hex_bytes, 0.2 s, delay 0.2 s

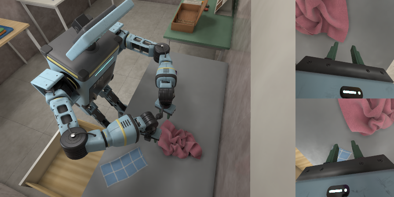R -14 861 321, 4 100 -2, 93 -4 -37, 40. L 72 864 473, 3 100 -2, -82 4 57, 40. Base. Camera 1792, -3 82 57, 100 4 0

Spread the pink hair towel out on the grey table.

86994587F8387FB66A99C7D378F87C7C88077A09AF800800800
